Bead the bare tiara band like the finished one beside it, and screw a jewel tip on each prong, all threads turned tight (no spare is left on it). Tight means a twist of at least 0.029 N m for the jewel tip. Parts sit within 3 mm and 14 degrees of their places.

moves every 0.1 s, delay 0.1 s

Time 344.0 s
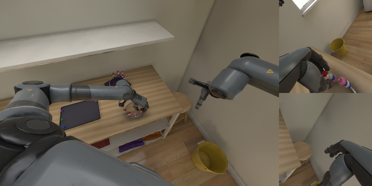C551 R574606330500600500561500579096t517487622i529606623m506607625r482607621e621546246 L499659345499600499400499500021t517472624i525434625m506435625r487459563e402578309

L501498498501457499500e494542457
L501498499501452500500
L500498501502448500500
L500499501502446501500e529551458
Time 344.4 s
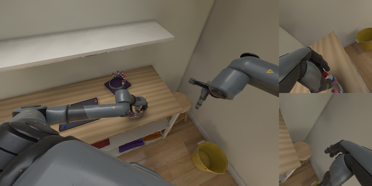C551 R575606330500600500561500579096t517487622i529606623m506607625r482607621e621547246 L499659344500600498421499438021t517472624i525435625m506435625r487459566e400595292

L499499501501445501500
L500499501501445501500e549539475
L500499500501445501500
L501499500501445501500e560525489
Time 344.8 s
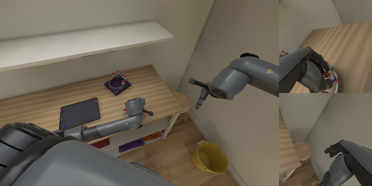C551 R574606330500600500561500579096t517487622i529606623m506607625r482607621e621546246 L498659345501600499492499400021t517472624i525435625m506435625r487459566e416615277

L501499499500451501500
L501499499500459501500
L501499499500474501500
L500499499500489501500
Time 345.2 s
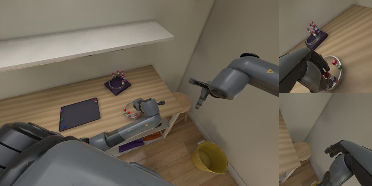C551 R574606330500600500561500579096t517487622i529606623m506607625r482607621e621546246 L499659344501600500560499420021t517472624i525435625m506435625r487459566e440623273

hold
L499500500500500501500
Lt500498500i500501500m500501500
L501500500t500494500i500505500m500505500
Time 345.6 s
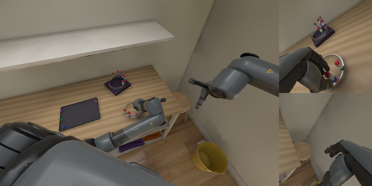C551 R574606330500600500561500579096t517487622i529606623m506607625r482607621e621546246 L499659344500600500568500427021t517472624i525435625m506435625r487459566e444623273

L502500501
Lt500494500i500505500m500505500
Lt500495500i500505500m500505500
Li500501500m500505500
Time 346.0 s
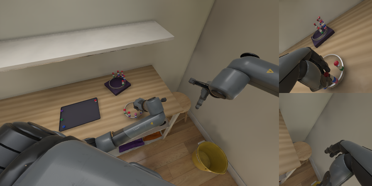C551 R574606330500600500561500579096t517487622i529606623m506607625r482607621e621546246 L499659344500600500568500426011t517466624i525439625m506440625r487459566e444623274

L500501500t500500499m500503500
Lt500494498i500503499m500501499
Lt500490497i500506498m500502498r500500498
L500501499500510500500r500500497
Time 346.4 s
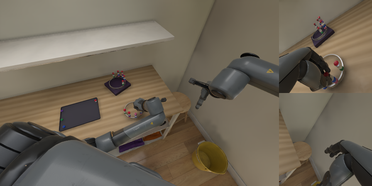C551 R574606330500600500561500579096t517487622i529606623m506607625r482607621e621546246 L499659344500600500568500426008t517465624i525440625m506442625r487459566e444623274

L499501500500523500500t501492498e471496503
L498501500500535500500m500504499r500500497
L498501500500544500500t502491497m500504498r500500497
L499501500499549500500t501490497i500505498m500504498
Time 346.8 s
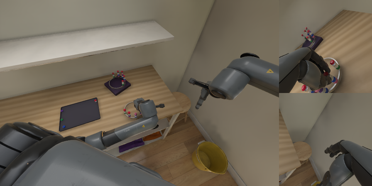C551 R574606330500600500561500579096t517487622i529606623m506607625r482607621e621546246 L499659345500600500533500406007t517464624i525441625m506442624r487459562e433621275

L499501500499550500500t501489496i500506498m500504498r500500497e447474515
L499501500500549500500
L500501501500549500500r500499497
L500502501499549500500t501490497
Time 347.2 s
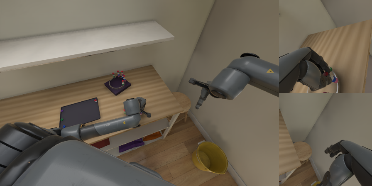C551 R574606330500600500561500579096t517487622i529606623m506607625r482607621e621546246 L499659345499600500460500408006t517464623i525441624m506442624r487459559e411611280

L500502500499550499500
L500502500499548499500r500499499
L499502501499544500500
L498503502499542501500
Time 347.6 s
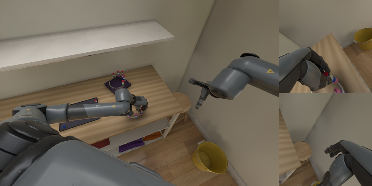C551 R575606330500600500561499579096t517487622i529606623m506607625r482607621e621546246 L500658345499600500409500459006t517464623i525441624m506442624r487458557e400591296

L498503502499541501500
L499503502499541501500e520483528
L500503501499545500500
L500503501499548500500
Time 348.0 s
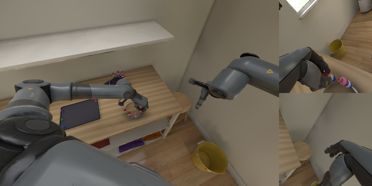C551 R574606330500600500561499579096t517487622i529606623m506607625r482607621e621547246 L499658346499600501402499521006t517464623i525442624m506443624r486457557e404577312

L501502501499550501500
L501502500499549501500
L501502499499542501500
L501501499499534501500
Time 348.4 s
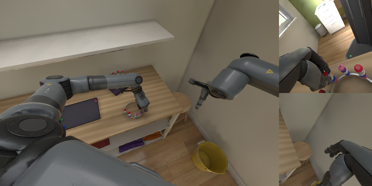C551 R574606330500600500561499579096t517487622i529606623m506607625r482607621e621547246 L500658345500600500441500581006t517464623i525442624m506443624r486457557e418579320

L500501499499520501500
hold
hold
Lt501492498i500504499m500503499
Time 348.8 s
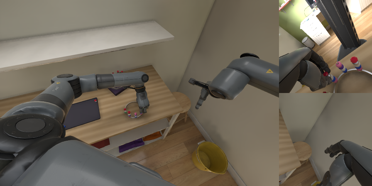C551 R574606330500600500561500579096t517487622i529606623m506607625r482607621e621547246 L500658345500600500462500593006t517464623i525442624m506443624r486457557e426580323

L500501500t500497500i500501500m500501500
Lt500501500i500499500m500499500
L500501500500498500500t500501500i500499500
L500503500500486500500t500502500i500498500m500498500
L500505500501471500500t500502500i500497500m500497500e477498491
